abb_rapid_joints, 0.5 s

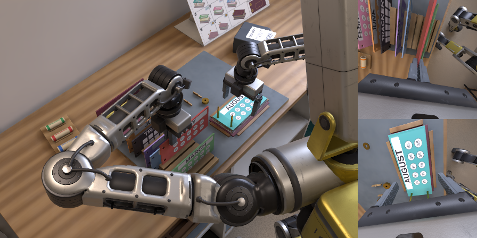R joints 90 17 -98 90 -93 80 -45, 457 -23 85, 6 1 -100, -89 -46 -6, 103. L joints 126 68 -113 130 -74 90 -6, 323 254 200, 0 0 -100, -90 -43 0, 3. Torso joints 364. Base. Camera -220 398 956, 61 -19 -77, -35 -94 -5
T_ROB_R: MoveAbsJ [90.1,17.3,-98.3,89.7,-92.8,80.1,-44.6], vmax, fine, tool0;
T_ROB_R: g_MoveTo 102.9;
T_ROB_L: MoveAbsJ [125.6,68.0,-113.5,129.9,-73.8,89.6,-5.6], vmax, fine, tool0;
T_ROB_L: g_MoveTo 2.9;
Set_torso [363.8];
Set_base [0.0,0.0,0.0];

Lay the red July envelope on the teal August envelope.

T_ROB_R: MoveAbsJ [101.8,27.8,-92.6,123.9,-105.5,74.0,-36.1], vmax, fine, tool0;
T_ROB_L: MoveAbsJ [117.5,61.8,-110.5,110.2,-55.9,83.6,-9.7], vmax, fine, tool0;
T_ROB_L: g_MoveTo 0.0;
